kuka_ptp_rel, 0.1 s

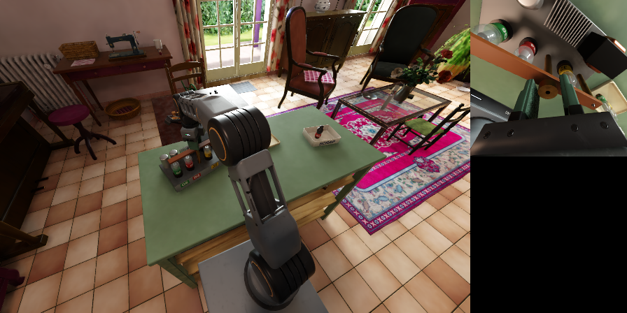R joints -9 31 80 0 70 128, 572 78 167, 0 0 -100, 87 -49 0, 34. Torso joints 424. Base. Camera 14 135 652, 63 -27 -72, -39 -92 0

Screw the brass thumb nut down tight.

PTP_REL {A1 0.04, A2 -0.04, A3 0.08, A4 0.05, A5 -0.08, A6 -11.92}
